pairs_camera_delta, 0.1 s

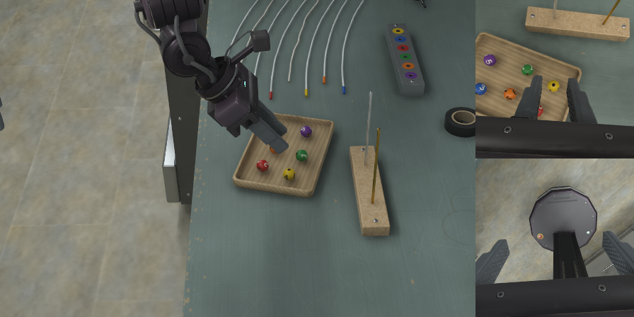R -314 -14 843, 4 78 63, -66 50 -57, 110. L 62 -33 1191, 66 58 48, 1 63 -78, 29. Camera 817, -4 -77 -63

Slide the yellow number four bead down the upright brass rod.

R: position x=+0 y=+0 z=+0 rotation rx=+0.0 ry=+0.1 rz=-0.1 | L: position x=+3 y=+12 z=+13 rotation rx=+0.1 ry=+13.1 rz=+5.3
